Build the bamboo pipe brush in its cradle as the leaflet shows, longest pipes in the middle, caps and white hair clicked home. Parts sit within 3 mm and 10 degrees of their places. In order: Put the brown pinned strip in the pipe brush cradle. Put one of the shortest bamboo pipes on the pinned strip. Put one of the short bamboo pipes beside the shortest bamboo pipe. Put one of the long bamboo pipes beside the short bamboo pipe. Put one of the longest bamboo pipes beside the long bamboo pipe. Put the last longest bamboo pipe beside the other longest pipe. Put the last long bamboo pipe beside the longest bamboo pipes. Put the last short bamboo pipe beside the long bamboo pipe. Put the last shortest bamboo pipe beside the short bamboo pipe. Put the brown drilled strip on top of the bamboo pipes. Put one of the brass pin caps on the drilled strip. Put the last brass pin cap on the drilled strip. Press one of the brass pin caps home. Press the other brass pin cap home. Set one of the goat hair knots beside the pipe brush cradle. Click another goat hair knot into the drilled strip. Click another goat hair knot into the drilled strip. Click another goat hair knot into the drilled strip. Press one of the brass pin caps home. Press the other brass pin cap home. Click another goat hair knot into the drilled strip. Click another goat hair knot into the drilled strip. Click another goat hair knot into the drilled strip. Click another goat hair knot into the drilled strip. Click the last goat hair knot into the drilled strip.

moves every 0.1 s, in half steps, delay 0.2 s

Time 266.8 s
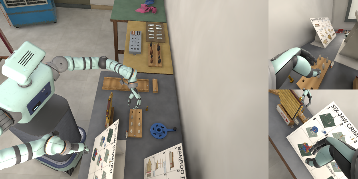C552 R443735329501600501598499517021t513522604i518557606m504556605e364657289 L509736401466575444417503555021t512478605i518444605m504444605e455727488

L505532503494490506500
L500512500
hold
hold
hold
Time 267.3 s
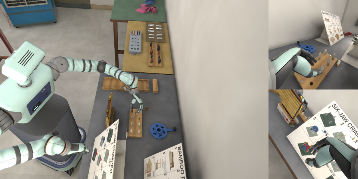C552 R443735328500600500598500517021t513522604i518557606m504556605e364657289 L513750401466567433411500545021t512478605i518444605m504444605e451736488

hold
hold
R496498502 L497494501
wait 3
L491512488
L487526476
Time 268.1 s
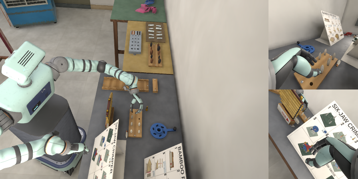C552 R443735329500600500598500518021t513522604i518557606m504556605e364657289 L513749401467567434411500545021t512478605i518444605m504444605e451736488

L484526472
L487520476
R497496501 L489510487
L495502497
hold
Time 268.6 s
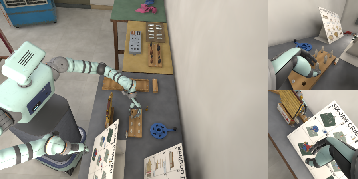C552 R443735329500600500598500517021t513522604i518557606m504556605e364657289 L510755396466567434411500545021t512478605i518444605m504444605e451739485

hold
Lt500498500i500503500m500502500
Lt500495500i500505500m500505500
Li500505500
Lt500495500i500506500m500505500
Lt500495500i500506500m500505500
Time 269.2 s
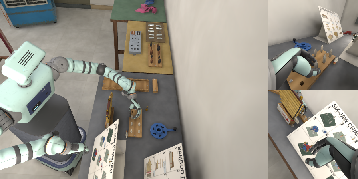C552 R443735329500600500598500517021t513522604i518557606m504556605e364657289 L510756395466567434411500545015t513475605i518447606m504447605e450740485

Lt500495500i500506500m500505500
Lt500500499i500505500m500505500
Lt500495498i499503498m500501499
Lt501490496i499505497m500501498
Lt502485495i499506497m500502498
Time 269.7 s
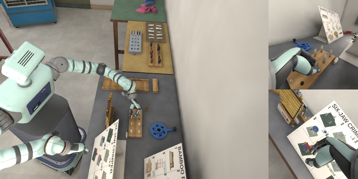C552 R443735329500600500598500517021t513522604i518557606m504556605e364657289 L510756395467567434411500545008t513473605i518453606m504452606e450740485

L497492501
L497472501t501488496i500507497m500504498
L496448500t501489497i500508497
L489424495509500496500t501490497
L480408495520498494500
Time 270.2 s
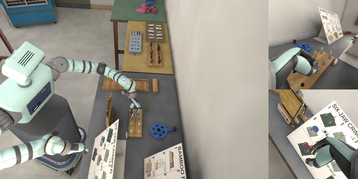C552 R443735329500600500598500517021t513522604i518557606m504556605e364657289 L510752395467567434411500545005t513470604i518453605m503451605e451738485

L472402492527494491500
L467404489532494489500e528424489
L463408487533494488500
L461412488534494486500
L453422485535496489500
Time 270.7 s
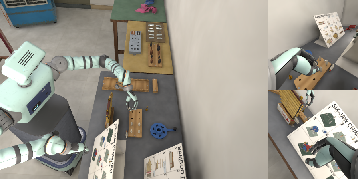C552 R443735329500600500598500517021t513522604i518557606m504556605e364657289 L504729393475583449409497541005t513470604i518454605m503451605e457721486

L444434484535496489500
L433448483535494489500
L424460482535494489500
L414474480535494489500
L408484479535494489500
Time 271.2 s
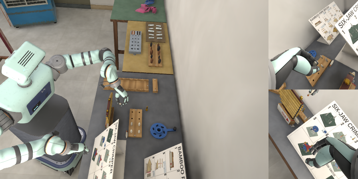C552 R443735329500600500598500517021t513522604i518557606m504556605e364657289 L489712390488597478406496534005t513470604i518454605m503451605e462699478

L403496478535496489500
L400510479535496489500
L410536482532494489500
L424562486529494492500
L450584493520496494500e502508436
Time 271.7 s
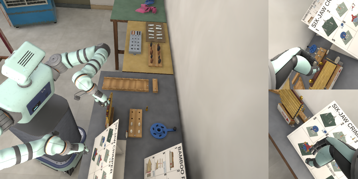C552 R443735328500600500598500517021t513522604i518557606m504556605e364657289 L465712386501599510404498528005t513470604i518454605m503451605e461677462

L475596499514498497500e514544455
L486604503508500498500e516560466
L491604504505500499500e514566469
L491602504505498499500e513572471
L491594504505498499500e510570476
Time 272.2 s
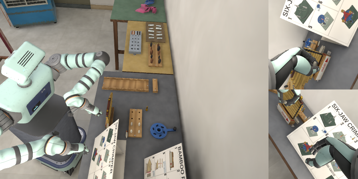C552 R443735328500600500598500518021t513522604i518557606m504556605e364657289 L455738385506596526403500525005t513470604i518454605m503451605e461679447

L493576500504500498500e505560480
L496556500e502548485
L497536498500500500500e502538492
L497524498t500491497i499505498
L498510499t500493498i499504499
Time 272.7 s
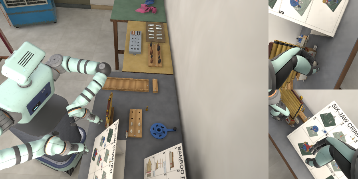C552 R443735328500600500598500517021t513522604i518557606m504556605e364657289 L454760385507595530403500524005t513470604i518454605m503451605e463695440

Lm501503499
Lt500491497i499505498
hold
Rt500499500i500501500m500501500 Lt500493498i499504498m500502499
Lt500498500i500501500m500501500
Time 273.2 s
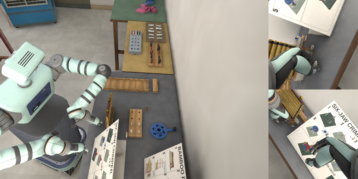C552 R443735328500600500598500517021t513522604i518557606m504556605e364657289 L454762384507595530403500524005t513470604i518454605m504452604e463698439

Lt500501500i500499500m499500500
Rm500501500 Lt500501500m500499500
Lt500502500i500498500m500498500
Lt500502500i500497500m500497500
Lt500506500i500493500m500494500
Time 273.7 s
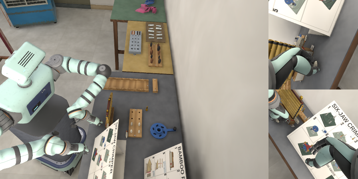C552 R443735328500600500598500517023t513522604i518558606m503557605e364657289 L454762384507595530403500524008t513472604i518452605m503451604e463698439

Lt500505500i500493500
Lm500496501
Lt500501500
L497494501
L499476502
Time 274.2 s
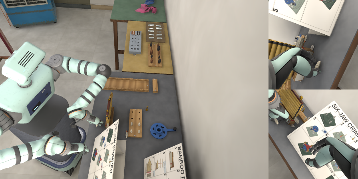C552 R443735328500600500598500517023t513522604i518558606m503558605e364657289 L454762384507595530403500524020t513477605i518444605m503444605e463698439

L498452503500502500500
L500428507499510502500
R499498506 L503412511497518505500e505468553
R501502524500504500500e524502507 L504408516495526509500e506482567
R506508544500510500500e540506511 L505410522495532509500e503492575
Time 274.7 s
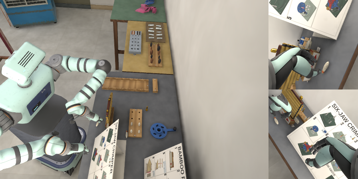C552 R443735328500600501598500517023t513522604i518558606m503558605e364657289 L454750385508596529404499529021t513477605i518444605m503444605e463691441

R510514565500516500500e561512516 L507412523495532509500e502496574
R513516583500518500500e579506532 L506412520494532510500
R515518591501520498500e589498554 L507420519494534510500
R514520595503522499500e591494570 L512428519492534509500
R514522595503522499500e588496582 L519444519494534510500
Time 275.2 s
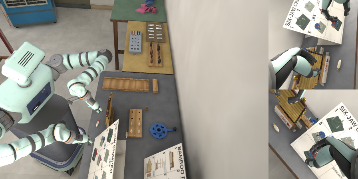C552 R446739344500600500600500505024t513521604i518558606m503558605e377658293 L456726389507598521418494557021t513477605i518444605m503444605e464687460

R514520595503522499500 L526460516494534510500
R514520595503522499500 L531478514494534510500
R514518593503522499500 L535488512492534509500
R512520587501520498500 L536492510493534507500
R511520575501518498500 L538494511495534509500
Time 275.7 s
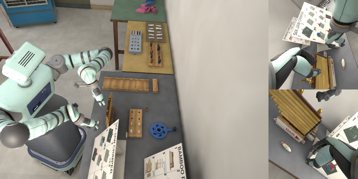C552 R451746370500600502599501484024t513521604i518558606m503558605e400657317 L463715393503599513441491581021t513477605i518444605m503444605e463694474

R506524548503512499500 L536498510495532509500
R501526522 L530504509493528507500
R500516504501502498500 L517516503496518502500
L504528498500506500500
R496496500 L497528498500502500500
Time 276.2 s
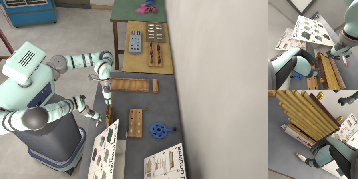C552 R454753385500600503596501473024t513521604i518558606m503558605e410660336 L473716396497600506468493594021t513477605i518444605m503444605e462705479

L497520501
L497514501e498522496
L498514499
L497512498
L497510498
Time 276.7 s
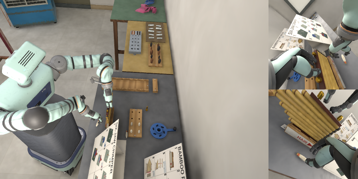C552 R454753385501600503596500472024t513521604i518558606m503558605e410661337 L473723396498600506469493595021t513477605i518444605m503444605e461711480

hold
L499510502i500497501
L499510502
L499510502i500496502
Li501495502
hold
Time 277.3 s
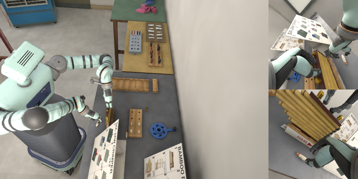C552 R453753385501600503596500472024t513521604i518558606m503558605e410661337 L473723396498600505469494595020t513477605i517446604m503444605e461713480

R501496498 Li501494502
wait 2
Li500493502
hold
Li500492502
R500504500500496500500
R501518498501492498500
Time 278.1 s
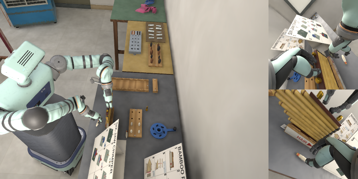C552 R454753385501600503596500472024t513521604i518558606m503558605e410661336 L473723396498600505469495595020t513477605i518446605m503444605e461713480

R499530497501490498500 Li501492502
R499536497500490500500
R498534499500492500500 Li501491502
R498526499
R498516499
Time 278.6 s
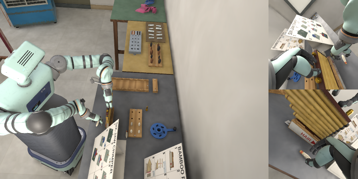C552 R454760384501600503598500480024t513521604i518558606m503558605e413666335 L473723396498600505469495595020t513477605i518445605m503444605e461713480

hold
Li501490502
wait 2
Rt500504500i500494499m500495500
hold
Rt500504500i500494500m500495500 Li501490502
